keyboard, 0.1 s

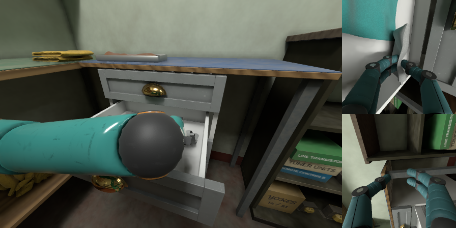R 432 130 170, 25 7 96, -2 100 -7, 34, tips 0 -26 145, 12 25 146, -12 25 146. L 21 230 293, 18 58 80, 18 -82 55, 1, tips 0 12 147, 12 -6 148, -12 -7 147. Base. Head 17 29. Camera 874, 0 48 88, 100 0 0

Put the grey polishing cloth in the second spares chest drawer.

L> a1 f3 s4 k2 j1 x1
